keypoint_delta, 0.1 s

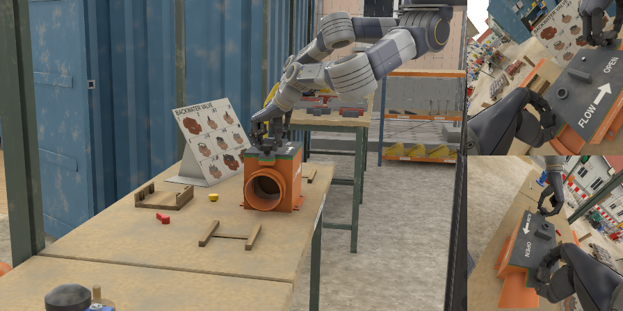R 163 336 1921, 0 100 -1, -57 0 -82, 29, tips 15 24 124, 24 67 125, 7 69 125, -10 43 56, -22 42 51. L 100 336 1674, 0 100 -1, 82 -1 -57, 30, tips 17 -23 124, 24 -68 126, 6 -68 125, -10 -43 56, -22 -42 51. Base. Camera 544, 0 21 98, 100 0 0

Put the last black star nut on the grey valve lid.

R499501500500499481502499520t502516496i499491498m499492498r500500500l501499501 L499501499481501501520500500t500485497i499509498m500507498r500500500l500500500 B500500500
